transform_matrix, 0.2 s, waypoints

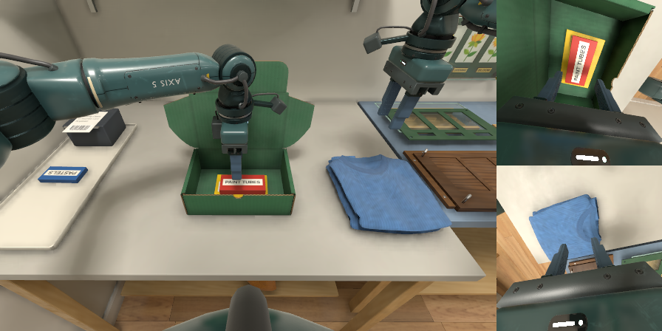R 532 -295 194, 1 2 -100, 100 -1 1, 44. L 496 25 95, 0 0 -100, -100 0 0, 62. Base. Head 0 42. Camera 113 0 434, 74 0 -67, 0 -100 0
right matrix: 0.006 1.000 0.013 0.532 1.000 -0.006 0.018 -0.295 0.018 0.013 -1.000 0.194; gripper: 0.044
left matrix: -0.003 -1.000 0.001 0.496 -1.000 0.003 -0.002 0.025 0.002 -0.001 -1.000 0.095; gripper: 0.062
base: 0.000 0.000 0.000
head: 0.001 0.734

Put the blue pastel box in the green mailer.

right matrix: 0.006 1.000 0.013 0.532 1.000 -0.006 0.017 -0.295 0.017 0.013 -1.000 0.194
left matrix: -0.002 -1.000 -0.002 0.494 -1.000 0.002 -0.001 0.078 0.001 0.002 -1.000 0.108
